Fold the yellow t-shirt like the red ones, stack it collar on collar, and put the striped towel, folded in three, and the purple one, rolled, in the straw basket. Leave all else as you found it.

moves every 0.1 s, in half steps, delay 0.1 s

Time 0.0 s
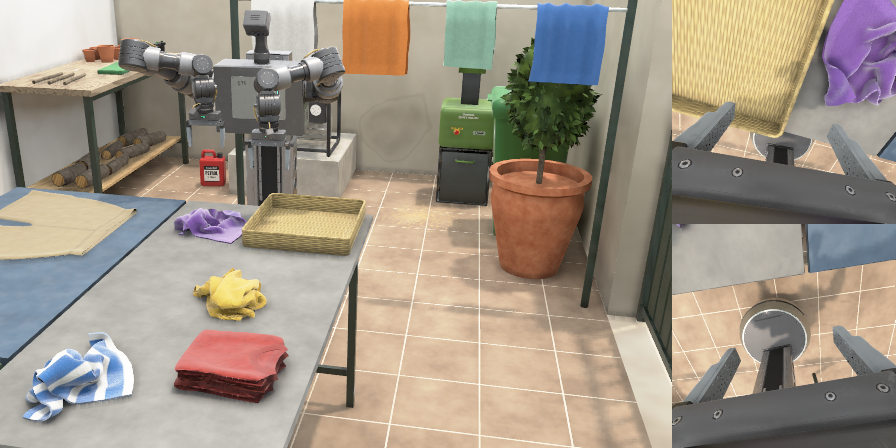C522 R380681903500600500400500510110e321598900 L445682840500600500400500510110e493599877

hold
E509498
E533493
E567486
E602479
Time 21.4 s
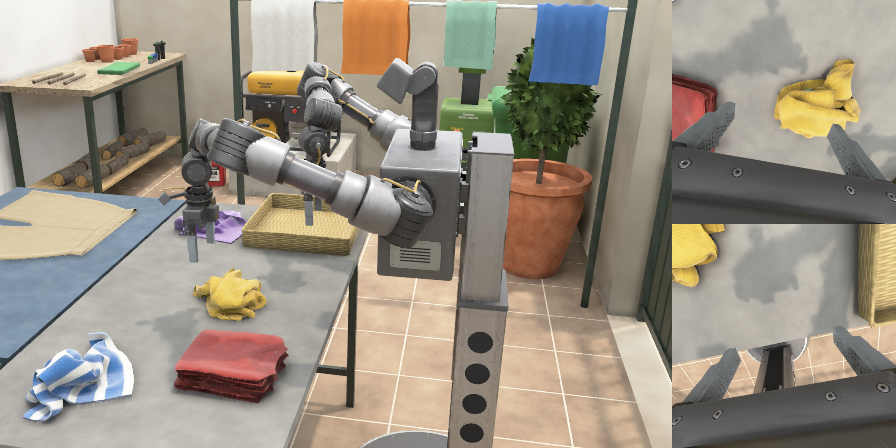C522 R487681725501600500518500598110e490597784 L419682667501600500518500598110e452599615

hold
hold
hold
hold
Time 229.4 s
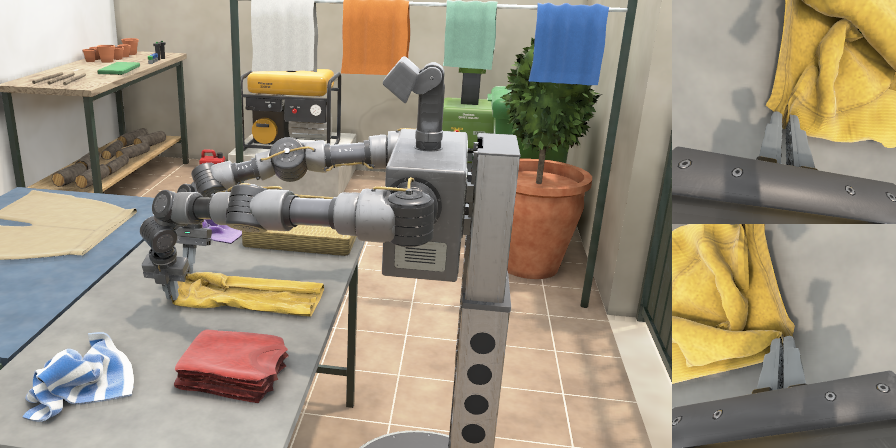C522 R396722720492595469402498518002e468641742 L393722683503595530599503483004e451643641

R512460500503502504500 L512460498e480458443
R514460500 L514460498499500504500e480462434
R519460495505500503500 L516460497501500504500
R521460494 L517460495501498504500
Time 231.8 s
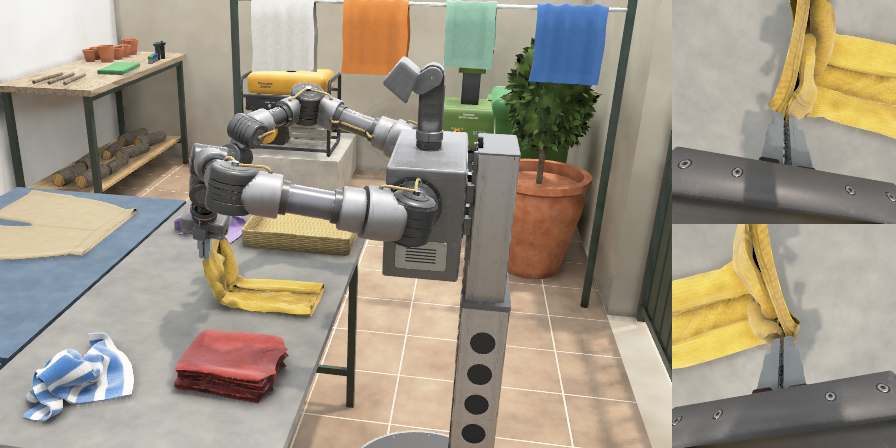C522 R427691716482596477403487521002e480610776 L421691679491596528598514486004e447618602

R591492484 L589492484500500500500e507482470
R593496486 L593496486e510472474
R593500486 L595500485500500498500e509476480
R593506486500500498500 L593506486499500496500
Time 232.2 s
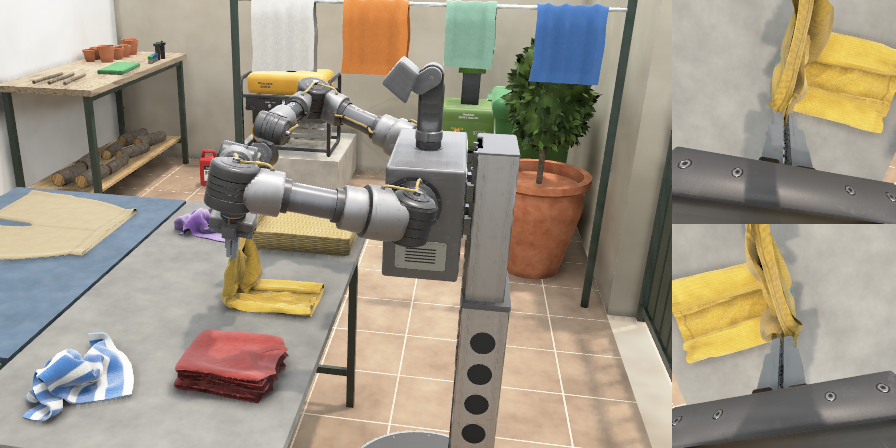C522 R446690713482596477403487521002e484608782 L440690676490596528598514486004e449614597

R591520486499500496500 L589520486
R587534487499500494500e498510502 L585534487499502494500
R583544487499498494500 L583544489499502494500
R579548488499498494500 L579548490499502494500
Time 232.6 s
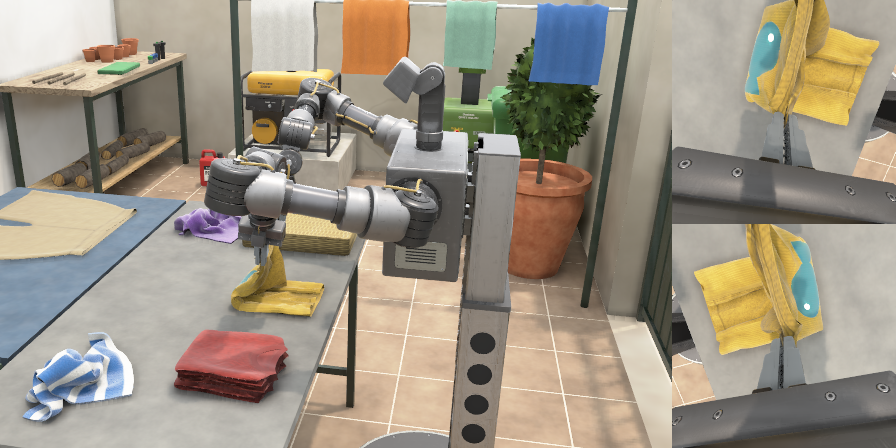C522 R464695710484596477403489521002e484610784 L458696673493596528598511486004e448617597

R577554488499498494500 L578554490
R575560489499498494500 L575560489499502494500
R565566490499498494500 L565566490499502494500
R558570494499500494500 L557570492499502494500
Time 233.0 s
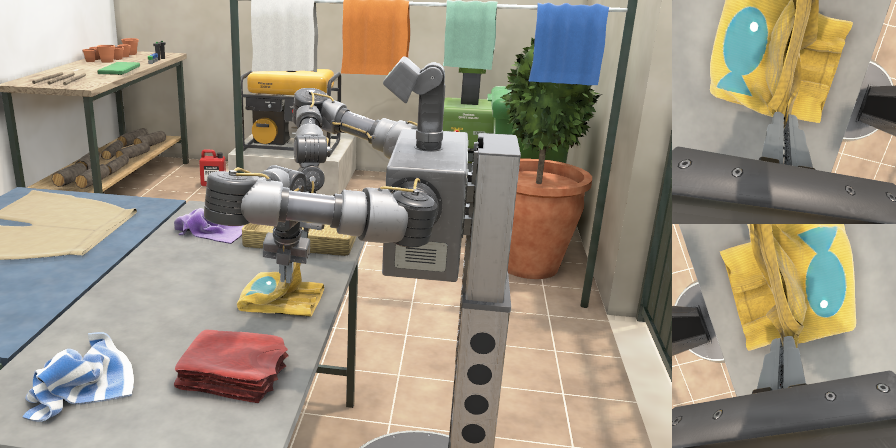C522 R479708708488596476402493520002e480620781 L473708671497596527599508485004e446626601

R544566494499500494500e483554485 L546568496499502494500
R534560498499498494500 L534560498
R522546498 L522546498499500496500
R514532500 L512530498
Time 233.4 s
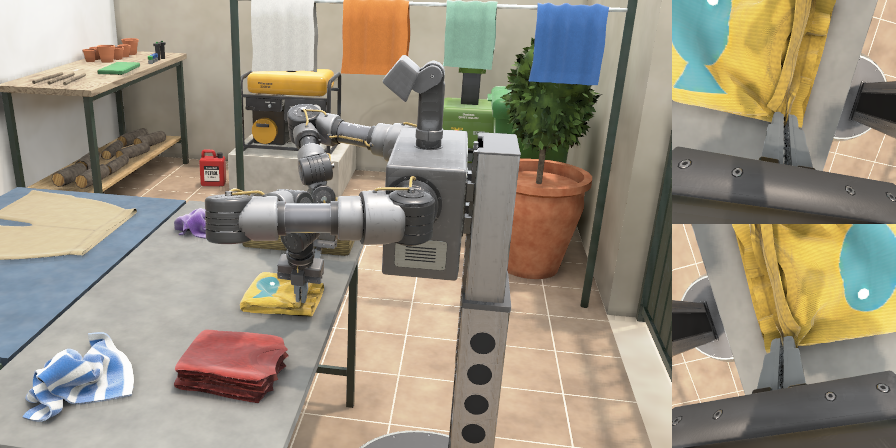C522 R487720707492597475402496519002e477631779 L481721670500596526599504484004e445638605

L504512499e500508502
R502504500 L502504500e498496502
hold
hold
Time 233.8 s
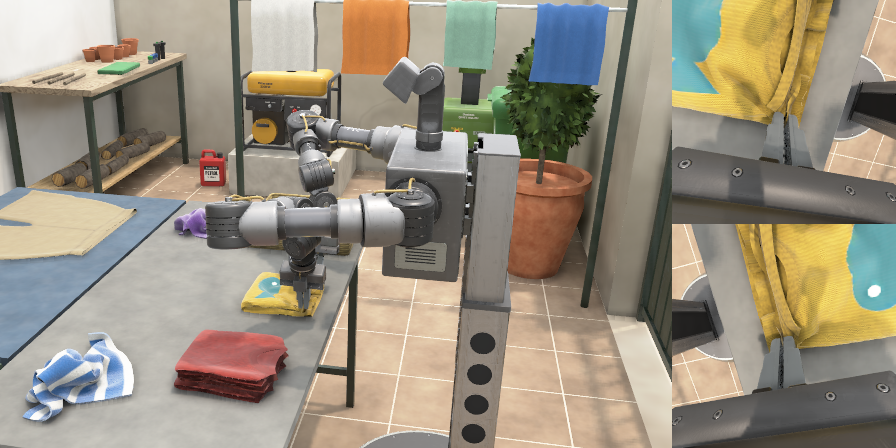C522 R488722707492597475402496519002e477633779 L481722670501596526599504484004e445639606

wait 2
R502502500 L502502500
R504506499500500502500 L504504499500500502500
R506510499501500504500 L506508499501500504500
R508512499501502506500 L508512501501500506500
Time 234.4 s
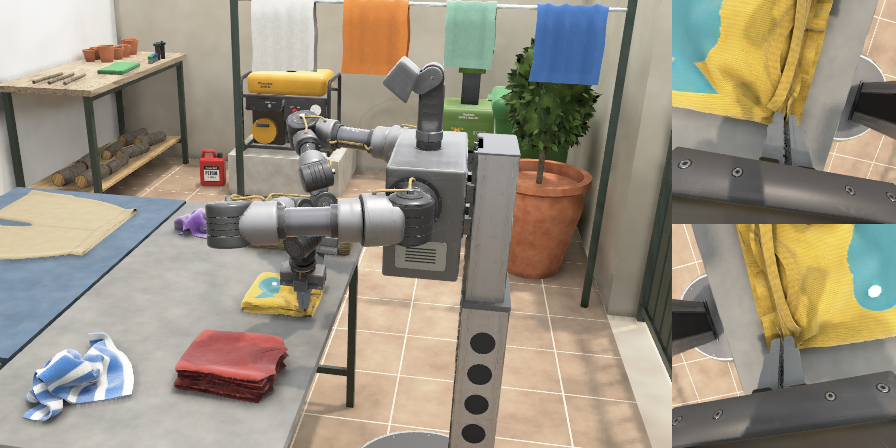C522 R488723707491596475402495519002e477634778 L481723670500596527599505484004e445640606

R506512499 L508512501499498506500
R504508499 L506508499
R502504500502500502500
R502502500
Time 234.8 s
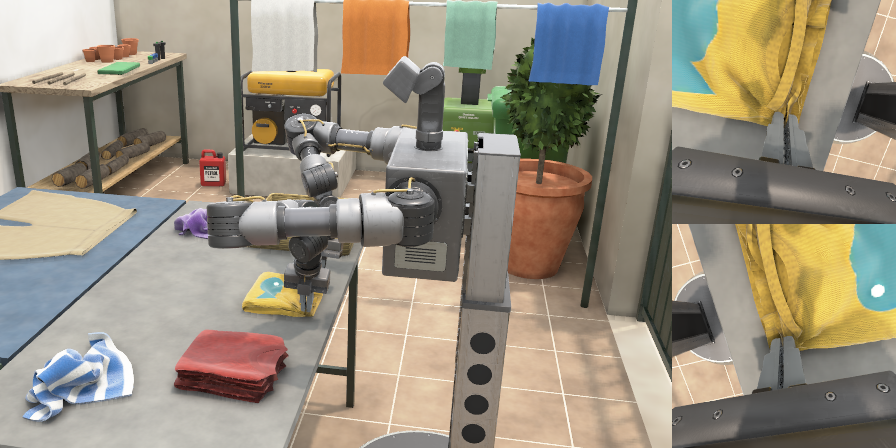C522 R489725707488596476402493520002e476635776 L483725670496596526599508485004e445641610

hold
hold
R500502500500500498518 L500500502500500500516
hold
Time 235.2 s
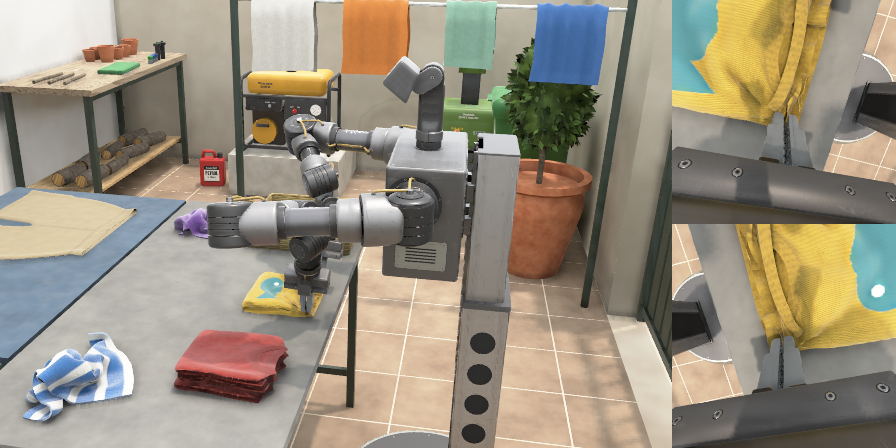C522 R489725706487596477402492519002e476635775 L483725670496596527599508485004e445641609

R502502500500500500500
hold
R500500500
L500500500
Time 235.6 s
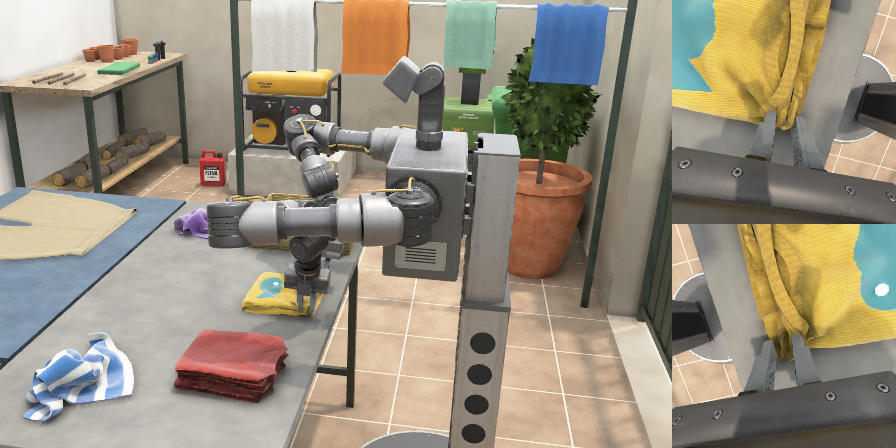C522 R489725706488596477402492519020e476636775 L483725670496596527599508485020e445641610

hold
hold
R502498500 L502500500500500500503
R502498500500500500508 L502500500500500500509
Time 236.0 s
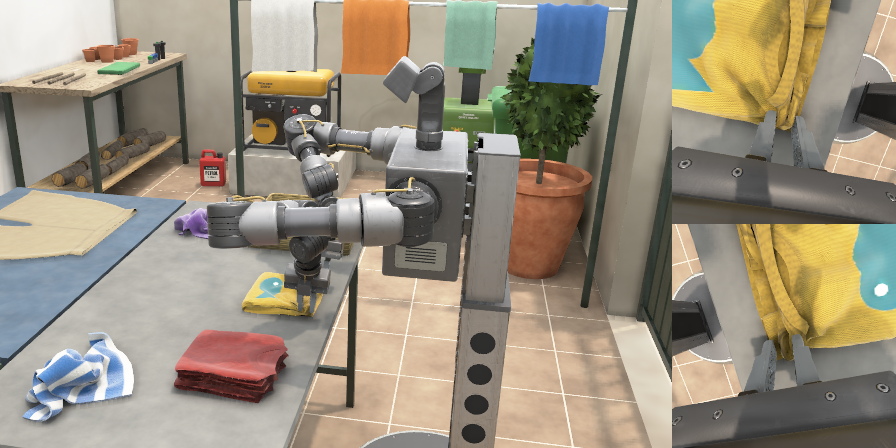C522 R489725706488596477402492520020e476635775 L483725670496596527599508485021e445641610

R504498499 L504498499
R506498499498500500517 L506496499500500500509
R508496499 L510496498
R510494498500500500507 L510496498500500500506
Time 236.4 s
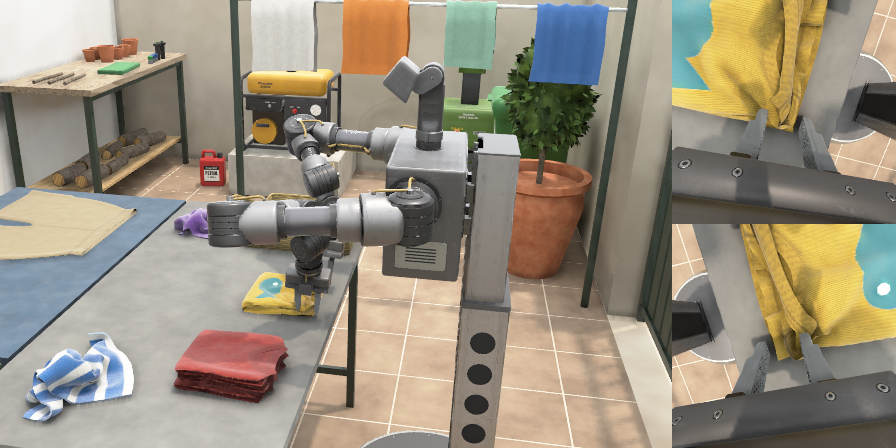C522 R490724706488596476402492519037e476635775 L484724670496596527599508485038e445641611

R510494498 L510496498
R508496499 L508496499
R504498499
R502498500498500500500 L502498502
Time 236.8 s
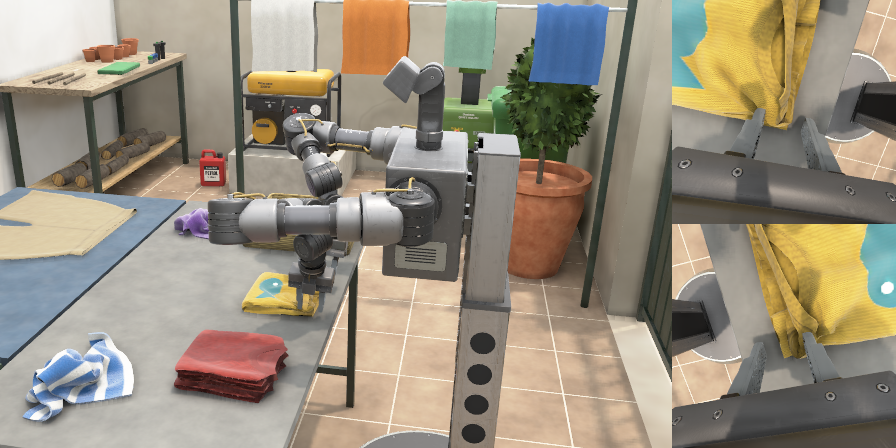C522 R492723706488596476402492519044e475634774 L486724670496596527599508485044e445640612

hold
L502498500500500502503
hold
hold
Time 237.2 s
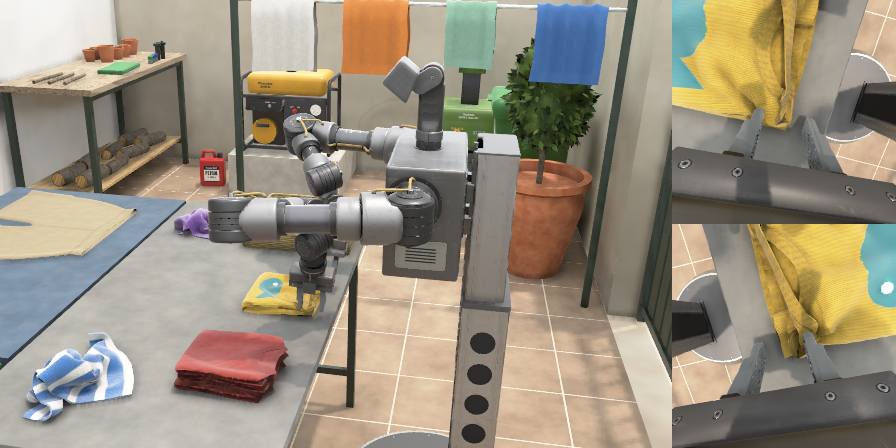C522 R492723706488596475402492519044e475634774 L486723670496596527598509485047e445640613

hold
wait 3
R500498498502500500500 L498498500500500498500
R495496497502500500503 L498498502
R491494494504500499500 L498496502498500498500
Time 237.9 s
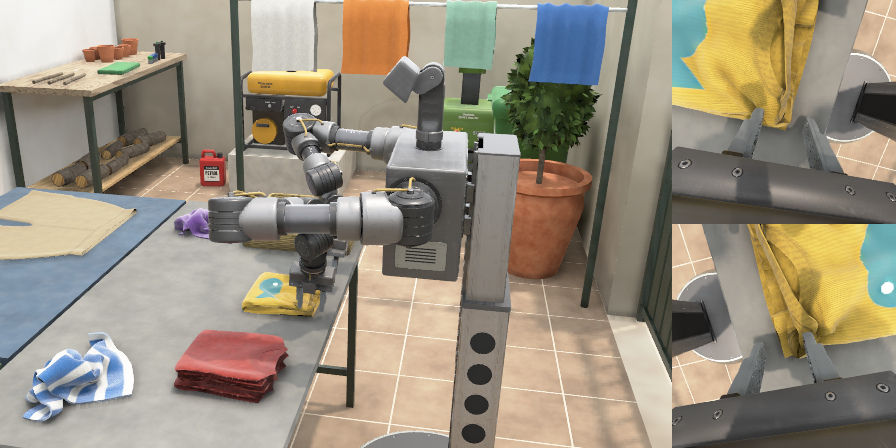C522 R492723706488596476402492519044e475634773 L486723670496596527599508485047e445639612

R488492492504500499500 L498494502496502499500
R490494492504500497500 L497494505496502499500
R493498493504500497500 L496500503
R495506497 L498508502498500498500
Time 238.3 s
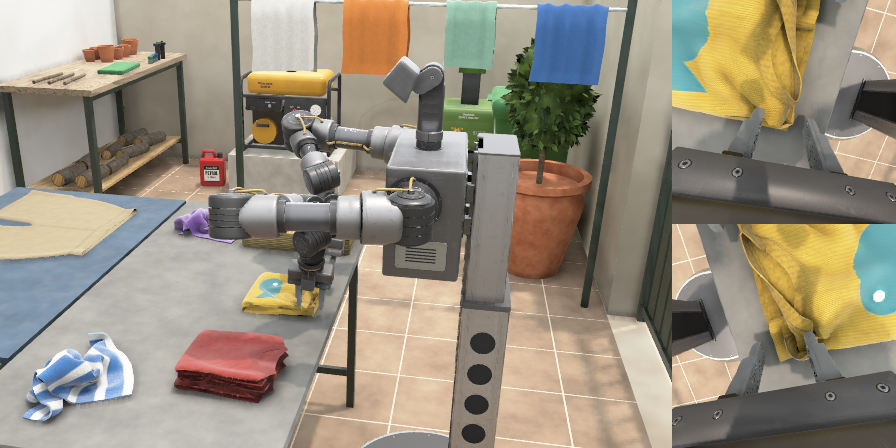C522 R490722704489597479402493519047e474631770 L485722671497597524598507484047e445638614

R498514498 L498514500
R500520500 L500516502
R500520500 L500518500
R500516500 L500516500
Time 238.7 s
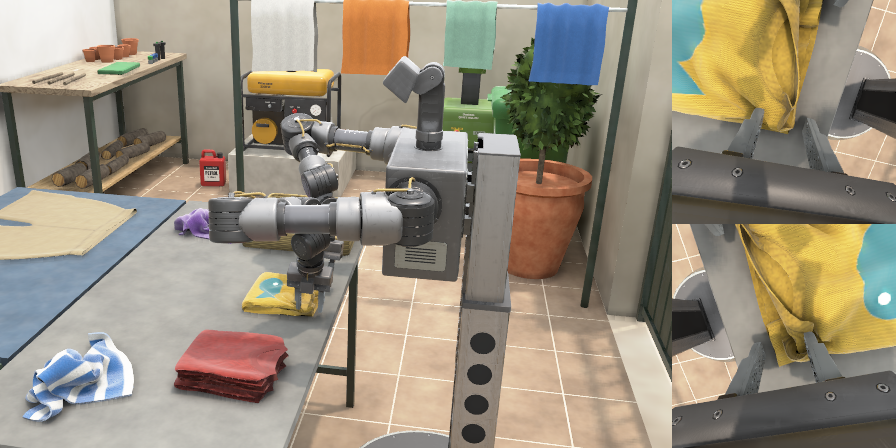C522 R489725704489597479402493519047e474635770 L485725671498597523598506484047e445641614

R500512498 L500510500
L500504500
hold
hold
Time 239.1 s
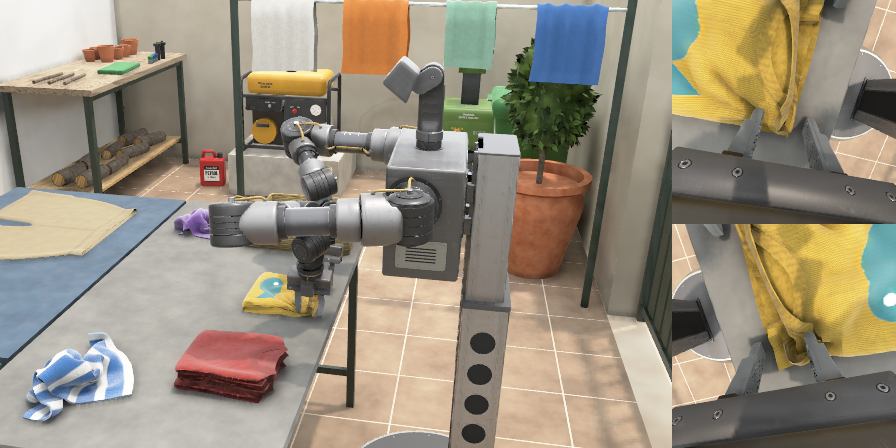C522 R489727704489597479402493519047e473636770 L485727671498597524599506484047e445643613

R500502500
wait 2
L500502502
R500504500 L500504502
L500506502
L500506500
R500504498 L500506500
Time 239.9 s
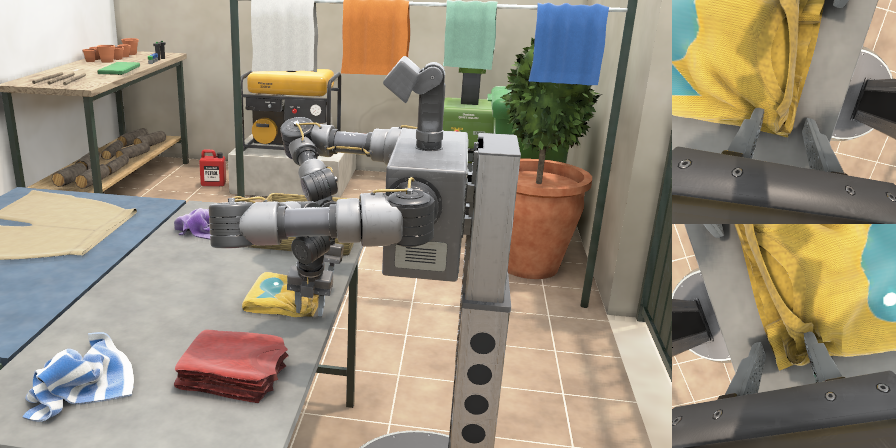C522 R489727704489597479402493519047e474636770 L485728671498597524599506484047e445643614

hold
hold
hold
L500506502
R500504500500498498488 L500504502500500500488
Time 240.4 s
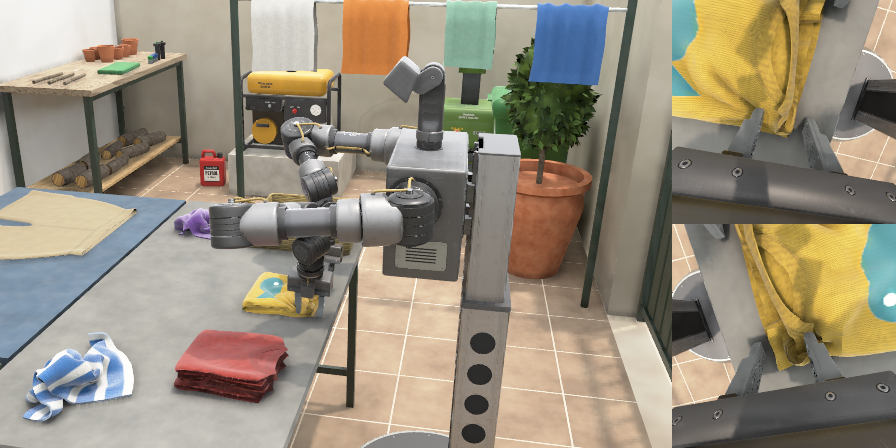C522 R489727704489597479402493519047e473637770 L485728671497597524598507484047e445644614

L500504500
L500504500500500498500
hold
L502506500500500498497
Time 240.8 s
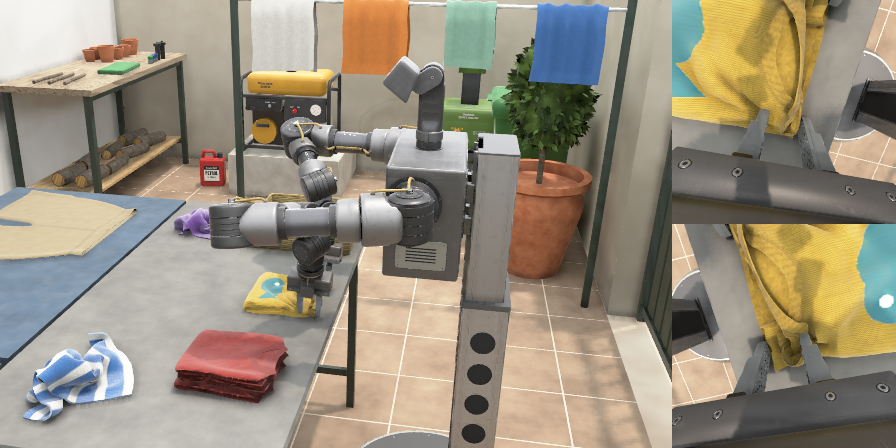C522 R489727704489597479402493518036e474637770 L484728671497597524598507484036e445643614

hold
R502504500500500498490 L502504500500500498490
R502504500500500498490
R502504500500500498490 L504506499
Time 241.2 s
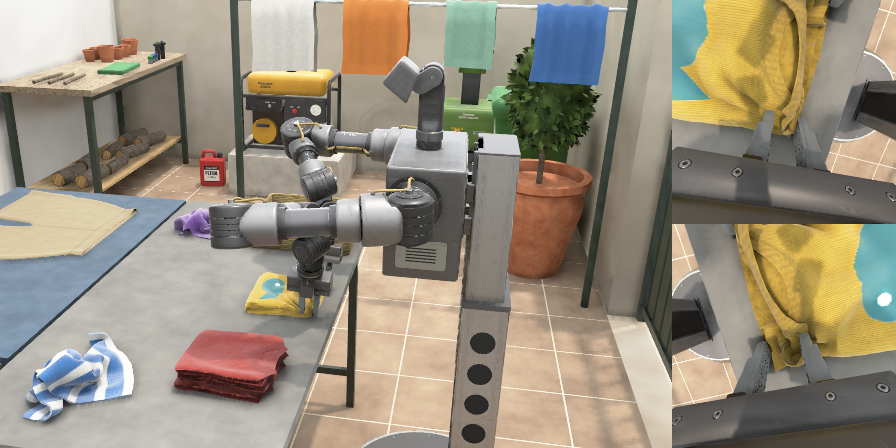C522 R489727704489597479402493518028e474637770 L484728672497597524598507484024e445644613

R502506500500500498494
hold
R504504499
R504504499500500498490 L502506498498500498490
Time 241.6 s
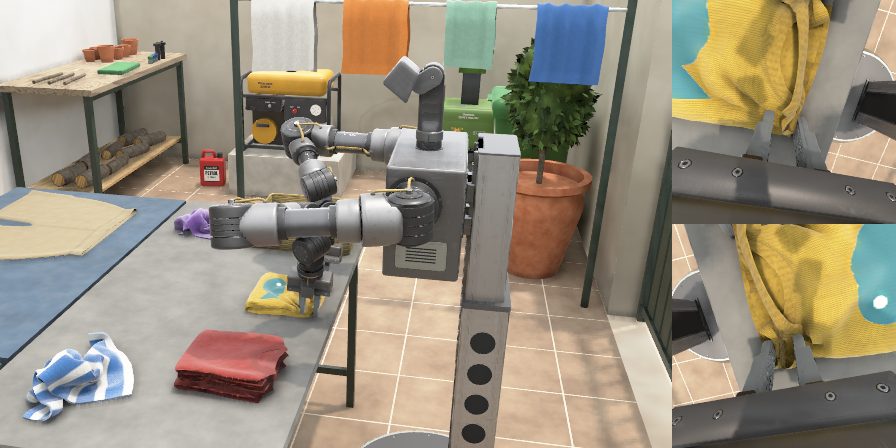C522 R489727704489597479402493518023e474637770 L485728672497597524599507484024e445644614

L502504498498500498490
R502504500500500498497 L502506500500500498490
L502506500500500498495
hold
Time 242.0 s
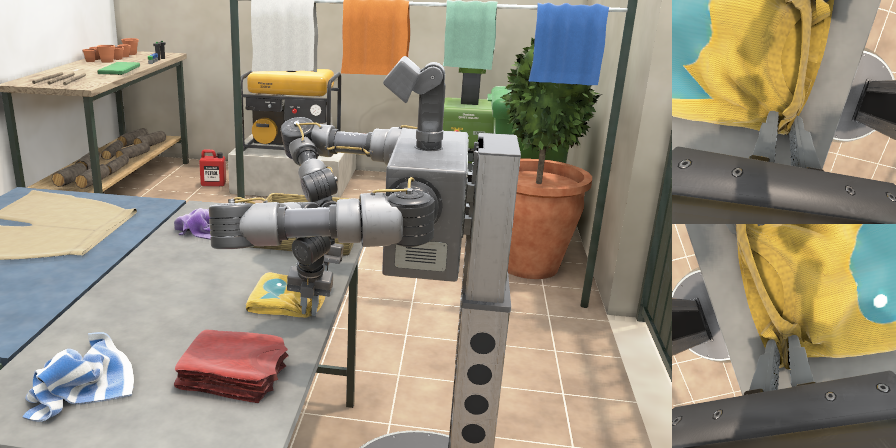C522 R489727704489597479402493518013e474637770 L484728671497597524599507485013e445644613

hold
R502506500500500500494 L502506500500500498494
R502506498500500500494 L502504500500500498494
R502504498
